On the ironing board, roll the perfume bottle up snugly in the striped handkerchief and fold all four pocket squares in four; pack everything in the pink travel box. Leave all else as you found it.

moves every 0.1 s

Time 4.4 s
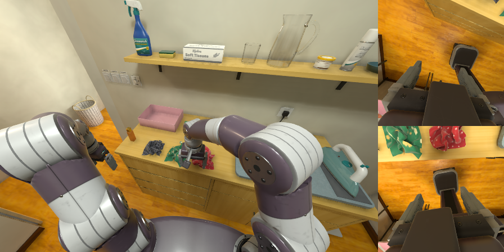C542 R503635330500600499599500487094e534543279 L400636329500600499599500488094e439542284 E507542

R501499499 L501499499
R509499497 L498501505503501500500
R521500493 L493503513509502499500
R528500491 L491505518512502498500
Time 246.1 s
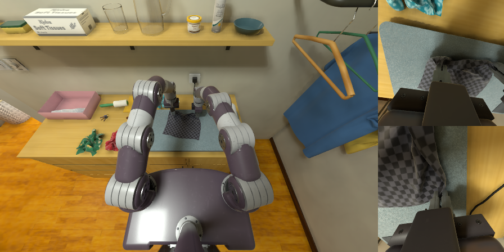C558 R514691393500600500500500600003e528596336 L471679390500600500600500500002e463580334 E500557

hold
hold
hold
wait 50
R502494497501501499500 L502497499500501500500
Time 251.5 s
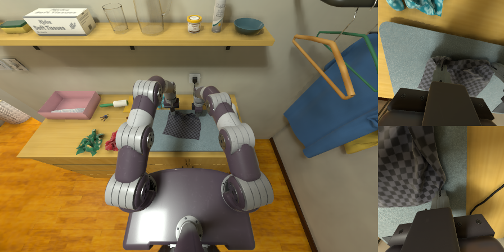C558 R514691393500600500500500600003e529596336 L471679390500600500600500500002e463580334 E500557

R503487496501502499500 L504495499500502500500
R503482495500502500500 L504494498500502500500
R503481493500502500500 L503494498500502500500
R502482491500502499500 L503493498500503500500
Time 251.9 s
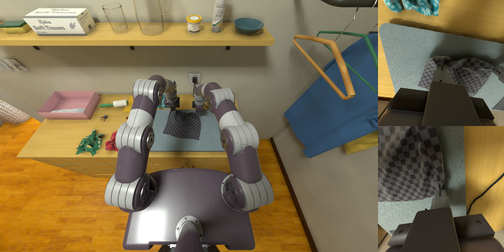C558 R515684391500600501503499600002e529589334 L473677389500600500600500497002e463579334 E500557

R501483490500502499500 L502492497
R501483488500502500500 L501492496500502500500
R501483486500502500500 L500490495500502500500
R501485482499503500500 L500490493500503500500
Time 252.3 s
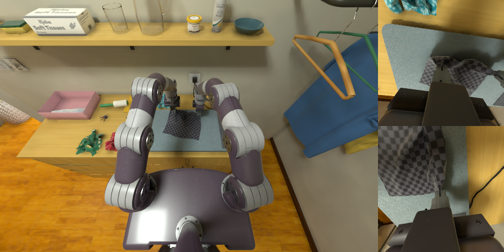C558 R515677386501600501507499600002e529580330 L473673388500600500600500493002e463576332 E500557

R501487480499503500500 L500490491500503500500
R500490480500503500500 L500491489500503500500
R500493479500503500500 L499492487500503501500
R499496478499503500500 L498493484500503501500
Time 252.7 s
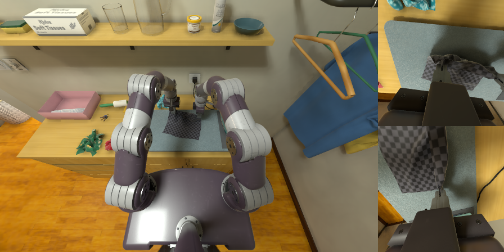C558 R516673377500600501511499599002e529572325 L473670384499600500599501489002e463571329 E500557

R499497478499503500500 L498494481500503500500
R499500478500503500500 L498498480499504500500
R499503477500504500500 L497501479499504500500
R498506478499504500500 L497503477500503500500
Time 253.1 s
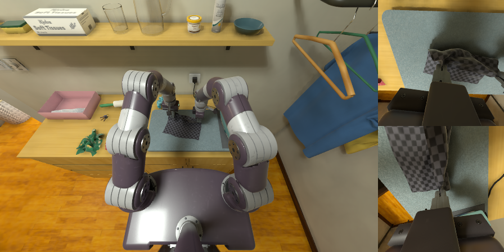C558 R515674368501600501517499599002e529568321 L472670375500600500599500484002e463565326 E500557

R498508478499503500500 L497505477500503500500
R498509479500502500500 L497509476
R498511480 L496512476
R497512481 L496515477
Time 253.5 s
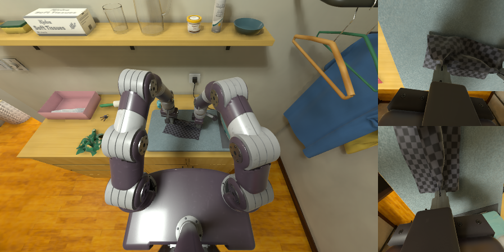C558 R514679360501600501519499598002e528567319 L470674366500600500598500481002e462562323 E500557

R498512483 L497516479
R499511486 L497517481
R499510488 L498516484
R498509489 L498515487
